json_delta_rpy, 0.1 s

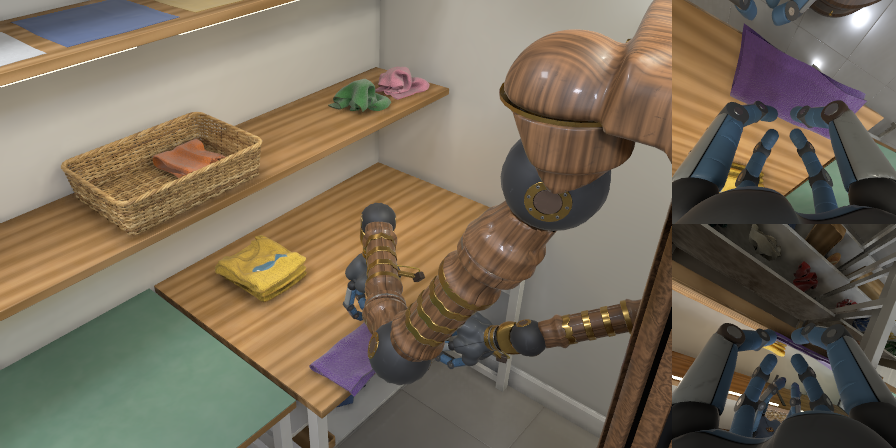R 484 -117 25, 86 8 -50, 4 97 23, 38, tips 0 -29 179, 29 0 179, 0 29 179, -29 0 179. L 606 -14 114, 9 0 -100, -95 29 -9, 33, tips 0 26 179, 26 0 179, 0 -26 178, -26 0 179. Base. Camera -210 918 1196, 59 -59 -55, -72 -69 -3

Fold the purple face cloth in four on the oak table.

{"right": {"position": {"x": 0.4, "y": -0.2, "z": -0.7}, "rotation": {"roll": 1.8, "pitch": 0.0, "yaw": -0.3}}, "left": {"position": {"x": 3.1, "y": -5.8, "z": -2.4}, "rotation": {"roll": -0.3, "pitch": 0.7, "yaw": 3.5}}}
